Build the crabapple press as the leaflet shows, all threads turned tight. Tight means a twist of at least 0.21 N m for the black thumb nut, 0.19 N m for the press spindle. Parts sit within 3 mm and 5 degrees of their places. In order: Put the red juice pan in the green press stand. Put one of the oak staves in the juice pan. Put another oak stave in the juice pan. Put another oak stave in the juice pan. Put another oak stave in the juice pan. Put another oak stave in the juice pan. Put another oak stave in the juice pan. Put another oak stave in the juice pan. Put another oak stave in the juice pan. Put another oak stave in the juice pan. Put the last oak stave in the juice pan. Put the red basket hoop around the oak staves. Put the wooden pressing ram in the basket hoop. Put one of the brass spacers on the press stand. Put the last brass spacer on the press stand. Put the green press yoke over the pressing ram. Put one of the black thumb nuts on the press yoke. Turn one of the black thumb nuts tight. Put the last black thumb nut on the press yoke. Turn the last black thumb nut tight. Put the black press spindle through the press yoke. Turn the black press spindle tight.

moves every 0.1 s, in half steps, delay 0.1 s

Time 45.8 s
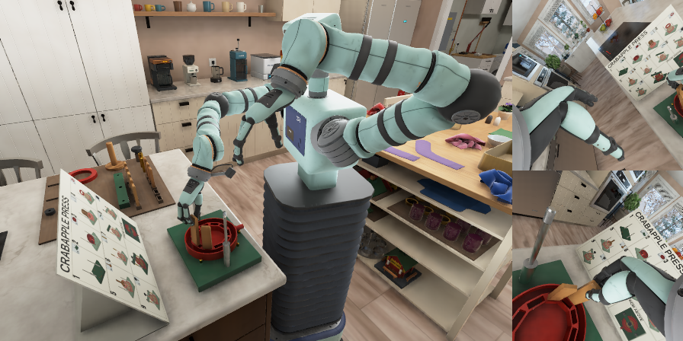C530 R459624400503600498442500419004t513531605i517549605m504547604e467571494 L503555368500600501578500562081t513510603i518411604m503410605e593530371

hold
hold
hold
R503496504
R503496506
hold
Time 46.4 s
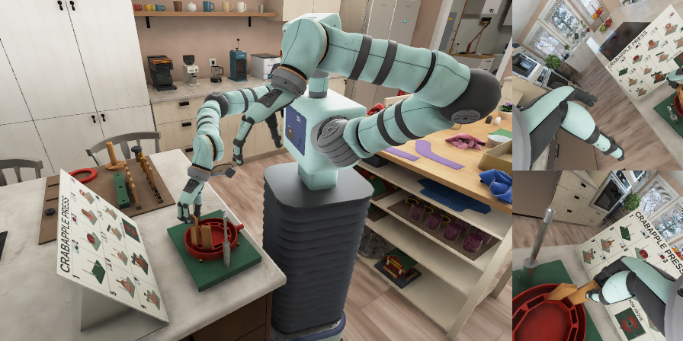C530 R459624400503600498442500419004t513531605i517549605m504547604e466571495 L503555368500600500578500562081t513510603i518411604m503410605e593530371

hold
hold
R501500504500496498500
R503502504502492498500
R503506506504490497500
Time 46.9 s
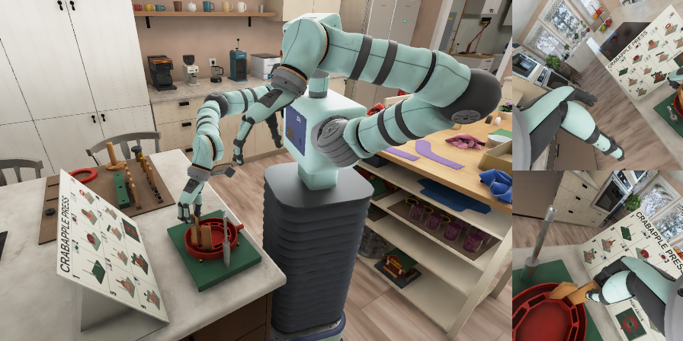C530 R459624401504600498443501418004t513531605i517549605m504547604e466571495 L503555368500600500578500562081t513510603i518411604m503410605e593530371

R503510506502492498500
R503516504500496498500
R503520504
R503522504
R501520504
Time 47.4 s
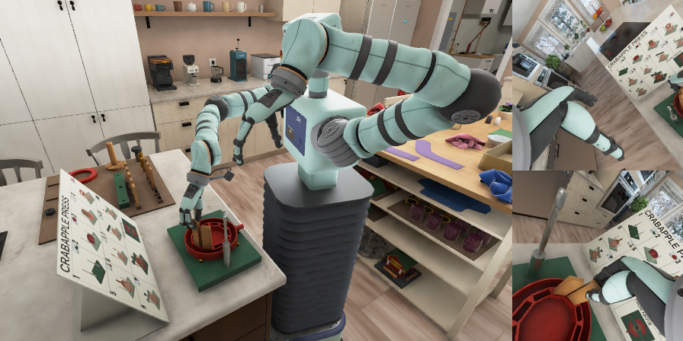C530 R459629401505600500447503415004t513531605i517549605m504547604e466574495 L503555368500600500578500562081t513510603i518411604m503410605e593530371

R501510504
hold
hold
Rt497493500i500505500m500506500
Rt497493499
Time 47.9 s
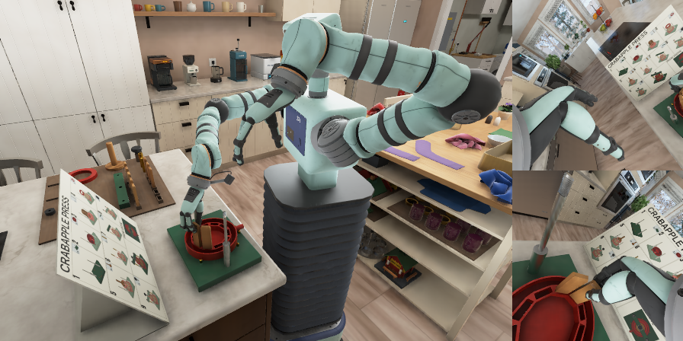C530 R459631401505600500447503415004t513531605i517549605m504547604e466576495 L503555368500600500578500562081t513510603i518411604m503410605e593530371

Rt499495498i499505500m501506499
Rt499493499i500506500m501506499
Rt499495500i500503500m500503501
Rt498498500i501501500m499501502
Rm499499502
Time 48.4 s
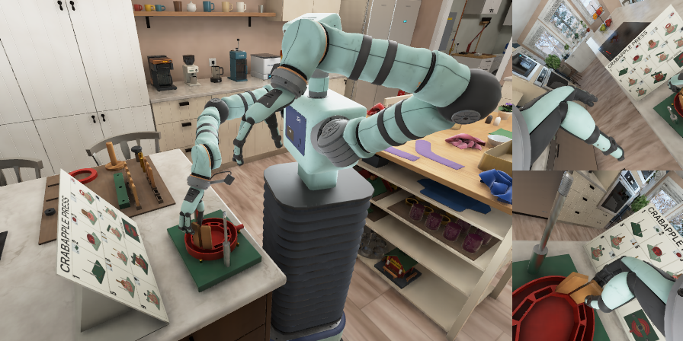C530 R459631401505600500447503415020t511523604i517556605m504555603e466576495 L503555368500600500578500562081t513510603i518411604m503410605e592530371

hold
Rt500501500
Rt500501500m500499500
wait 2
R502478502t503499501i500501500m500503500
R501458504
R490438512500504502500
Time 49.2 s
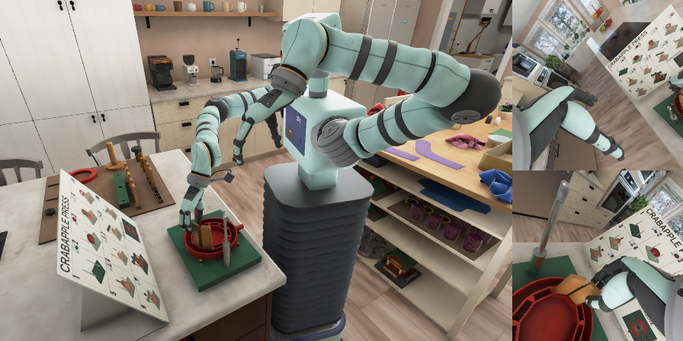C530 R459628401505600500447503415020t511523604i518556605m503555605e466575495 L503555368500600500578500562081t513510603i518411604m503410605e593530371

R479428526502510502500
R456438549502514502500
R433460567500514502500
R423478578500512500500
R421490580500510500500e474496568
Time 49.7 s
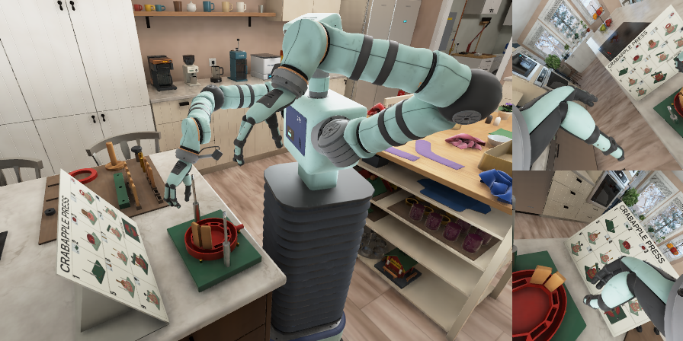C530 R447615412504600500439502421021t512522605i518556605m503556605e461567504 L503555368500600501578500562081t513510603i518411604m503410605e592530371

R423498580500510502500e479496563
R426502581500510502500
R428502585500512502500
R433502588502512502500
R436502591502512502500
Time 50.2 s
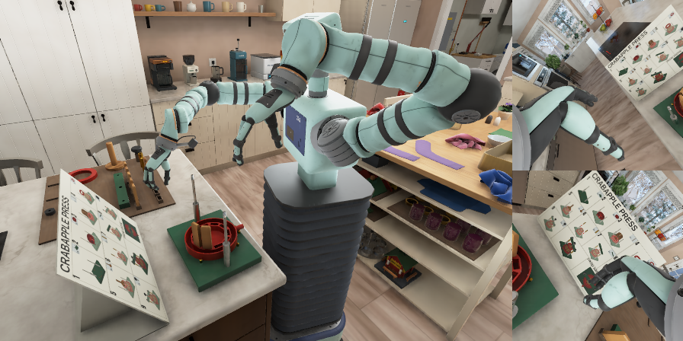C530 R426615434503600500431501428021t512522605i518556605m503556605e455567523 L503555368500600501578500562081t513510603i518411604m503410605e593530371

R438502595500512502500
R443502598500512500500
R447502599500512500500
R452502601500510502500
R456504602502510502500
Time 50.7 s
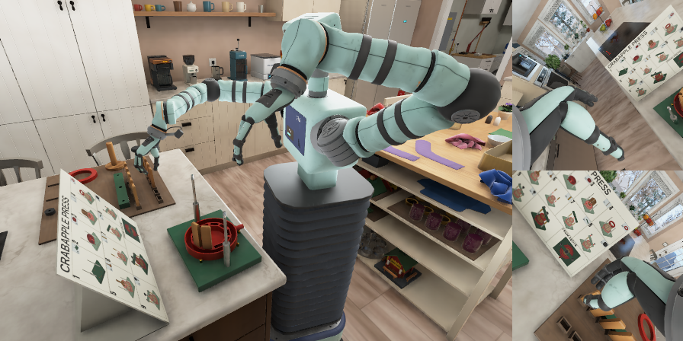C530 R410617461502600499423501436021t512522605i518556605m503556605e455568543 L503555368500600501578500562081t513510603i518411604m503410605e593530371

R458508601502510502500
R460516601500510502500
R463530594500514502500e514510550
R466544582500514502500
R479556553500512502500
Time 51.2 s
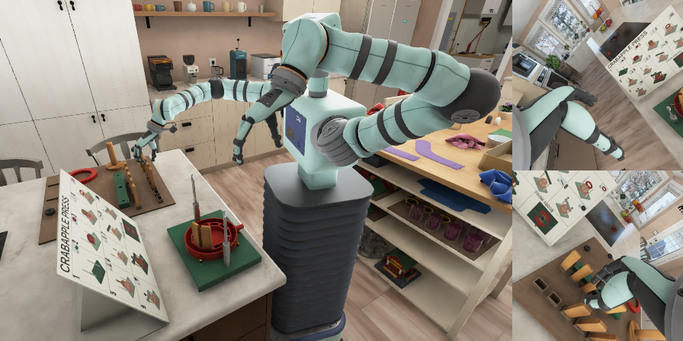C530 R398622487500600500417500444021t512522605i518556605m503556605e458570560 L503555368500600500578500562081t513510603i518411604m503410605e593530371

R492562524500510502500
R500554508
R502538502
R502518500
R502504502
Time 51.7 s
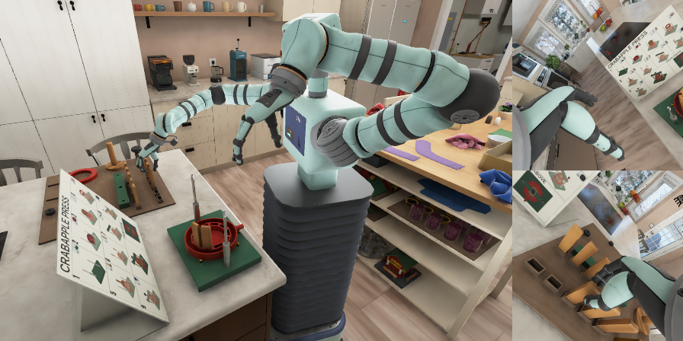C530 R396637492500600500414500449021t512522605i518556605m503556605e459578563 L503555368500600500578500562081t513510603i518411604m503410605e593530371

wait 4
R502498500
hold
R502496500
R502496500
hold
hold
Rt501512499i500494500m500493499
hold
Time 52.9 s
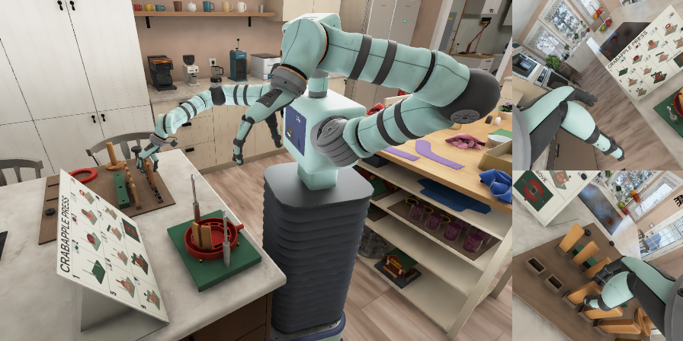C530 R396637492499600500414500449021t512522605i518556605m503556605e459578563 L503555368500600500578500562081t513510603i518411604m503410605e593530371

Rt502512499i500494500m500492499
Ri500492498m500492498
Rt501509498i500491498m500492498
Rt501513495i500491497m500492497
Rt501516495i500491497m501492497
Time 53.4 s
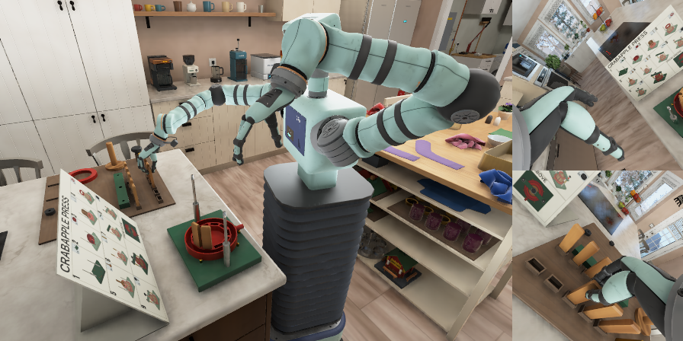C530 R396637492499600500414500449006t514530605i518549605m503548605e459578563 L503555368500600500578500562081t513510603i518411604m503410605e593530371

Rt501518493i499490496
Rt500519493
Rt499520493
hold
hold
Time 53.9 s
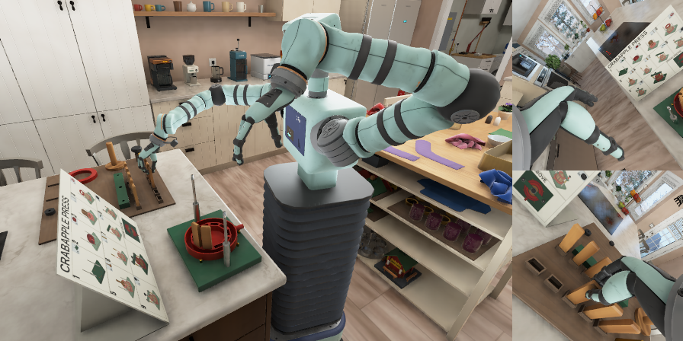C530 R396637492499600500414500449005t513531605i518549605m504548605e459578563 L503555368500600500578500562081t513510603i518411604m503410605e593530371

R502480502
R502462502500498500500
R504452497500490500500
R506448491500480498500
R516448479500472498500
